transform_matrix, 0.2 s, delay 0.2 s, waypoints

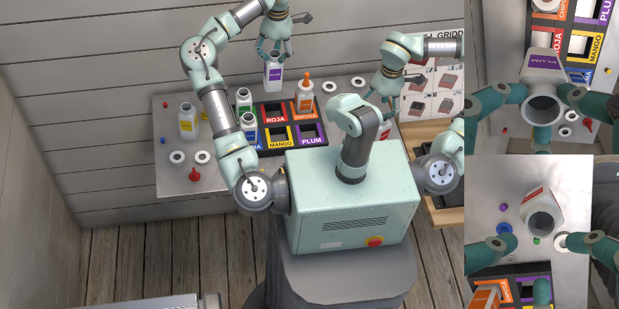R 386 -208 192, 0 0 -100, -81 58 0, 51, tips 0 -33 146, 29 16 146, -29 17 146. L 530 88 303, 0 1 -100, -80 -60 -1, 31, tips 0 24 146, 20 -11 146, -21 -11 146. Base. Camera -661 318 1497, 58 -5 -81, -11 -99 -2
right matrix: -0.581 -0.814 0.004 0.386 -0.814 0.581 0.005 -0.208 -0.006 -0.001 -1.000 0.192; gripper: 0.051; thumb: 0.000 -0.033 0.146; index: 0.029 0.016 0.146; middle: -0.029 0.017 0.146
left matrix: 0.598 -0.801 0.003 0.530 -0.801 -0.598 0.005 0.088 -0.002 -0.006 -1.000 0.303; gripper: 0.031; thumb: 0.000 0.024 0.146; index: 0.020 -0.011 0.146; middle: -0.021 -0.011 0.146
base: 0.000 0.000 0.000

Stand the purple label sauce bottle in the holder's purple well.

right matrix: -0.594 -0.805 0.001 0.383 -0.805 0.594 -0.005 -0.227 0.003 -0.004 -1.000 0.179; index: 0.029 0.017 0.146
left matrix: 0.597 -0.802 -0.002 0.460 -0.802 -0.597 -0.002 0.005 0.000 0.003 -1.000 0.273; gripper: 0.016; thumb: 0.000 0.009 0.140; index: 0.001 -0.001 0.135; middle: -0.001 -0.001 0.135
